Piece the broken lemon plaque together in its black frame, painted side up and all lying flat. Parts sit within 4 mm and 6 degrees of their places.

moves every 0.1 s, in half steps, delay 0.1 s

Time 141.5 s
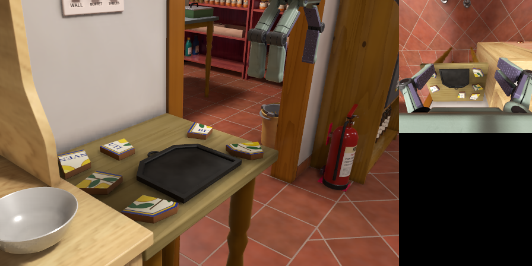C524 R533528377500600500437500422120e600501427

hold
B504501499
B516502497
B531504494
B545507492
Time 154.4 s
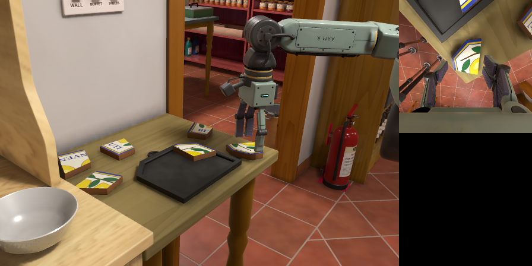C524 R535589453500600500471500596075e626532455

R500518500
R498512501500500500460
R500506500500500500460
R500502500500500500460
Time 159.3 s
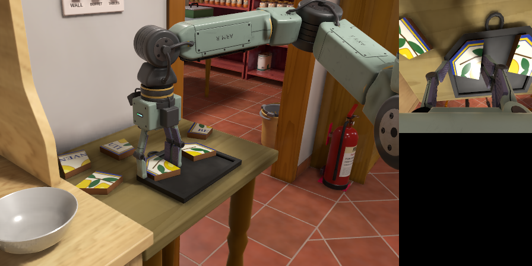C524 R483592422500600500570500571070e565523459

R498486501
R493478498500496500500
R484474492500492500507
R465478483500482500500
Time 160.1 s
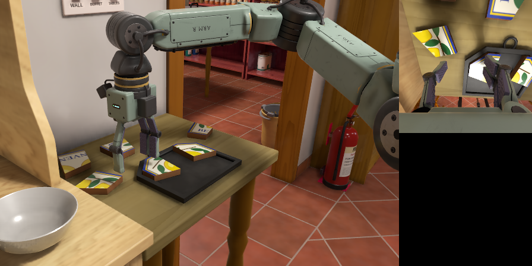C524 R469586417501600500552500586077e553522455

R428510466500462500500
R446508477500472500500
R465506486500482503500
R482502493500492503500
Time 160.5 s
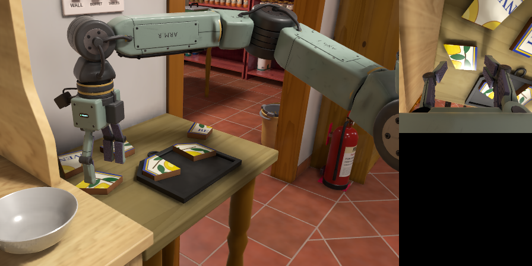C524 R456588411501600500529500596077e538526448

hold
hold
R500500500
R500502500
R500510500
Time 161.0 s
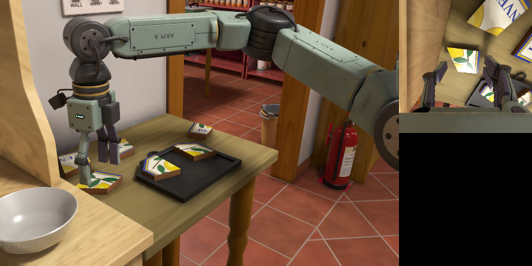C524 R454588410500600500527500596077e537526447

R500516500
R500520500
R500520500
R501518502
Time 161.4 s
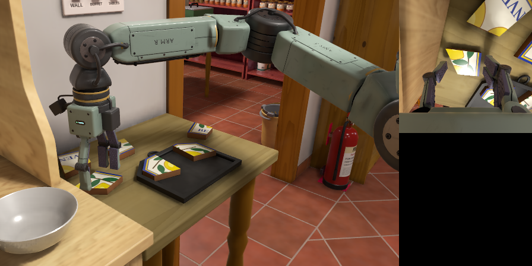C524 R454591410500600500527500596077e537528448

R500514500500500500460
R500506500500500500460
R502502499500500500460
R500500500500500500460
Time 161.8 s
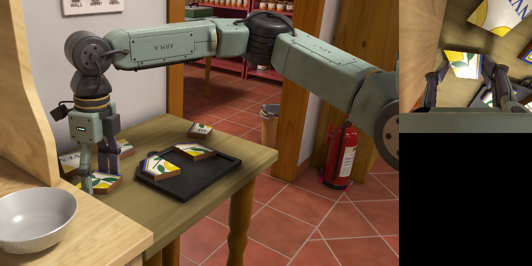C524 R454594410500600500527500596068e536529448

R500500500500500500460
R500500500500500500490
R500500500500500500490
R500500500500500500490
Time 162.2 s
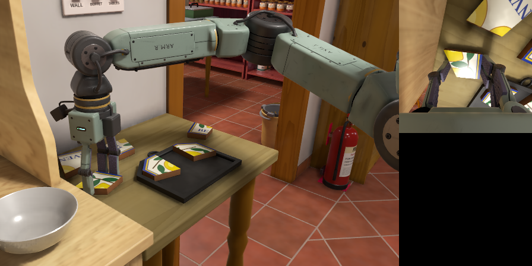C524 R455594410500600500527500596064e537529448

R500498500
R500492500
R500482500500498500500
R505472504500494500500
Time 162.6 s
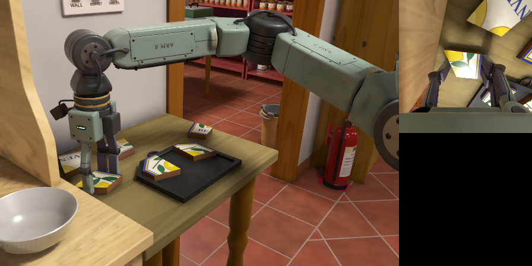C524 R455593410500600500527500596064e537529448

R515464511500486500500
R533466525500468500500
R551472539500452500500
R566486553500436500500
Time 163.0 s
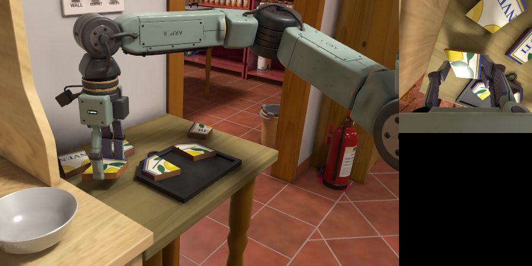C524 R460586414500600500510500599064e541526450

R575494559499426498500
R580502563499420498500
R582506564500420497500
R575508559502426499500
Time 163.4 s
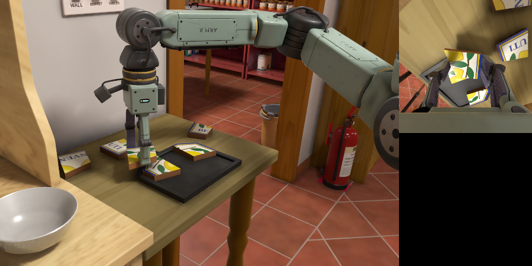C524 R476585426499600500457500590064e558528458

R567508550500436500500
R549506536499452498500e553524515
R532506524500468497500
R514504512502484499500
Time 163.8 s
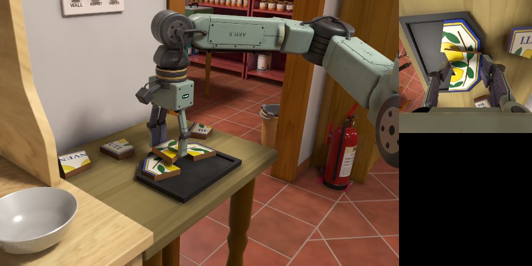C524 R489586436500600499424500565064e574532463

hold
hold
hold
R499504498
R499508498
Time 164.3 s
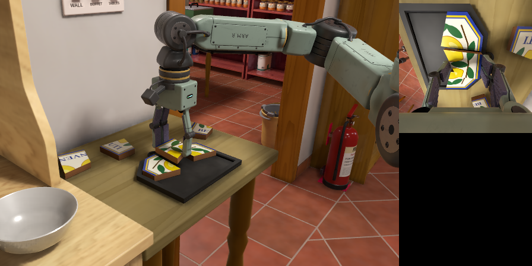C524 R490587437500600500421500561064e576533464

R500512500
R500514500
R498516501
R498514501
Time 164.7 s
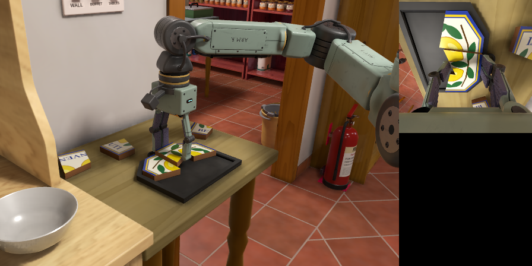C524 R490590437500600500421500561064e576534464

R497510500
R497508500
R497504500
R497500500500502500500
